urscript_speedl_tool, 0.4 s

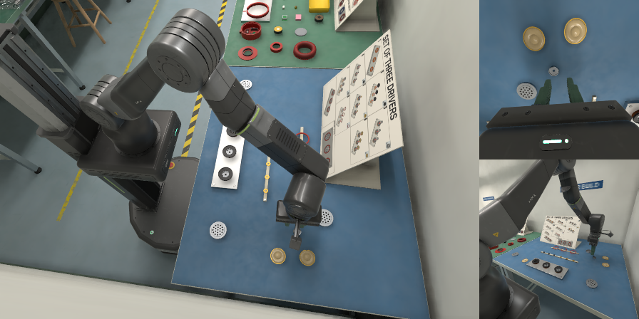R 89 784 206, 0 100 0, -99 0 14, 31. Base. Camera 840, -8 88 47, 100 9 0

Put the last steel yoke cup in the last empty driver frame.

speedl(in_tool([0.022, -0.021, 0.049, -0.01, 0.00, 0.00]), a=5)
rq_move(183)
set_base([0.000, 0.000, 0.000])
